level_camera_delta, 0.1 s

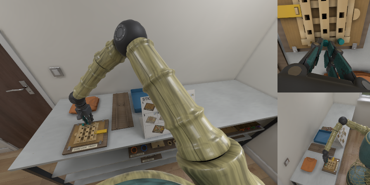R -381 597 443, 0 100 0, -99 0 16, 15. Base. Camera 1501, 0 60 80, 100 0 0

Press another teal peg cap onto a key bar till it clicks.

R500505500500500500486
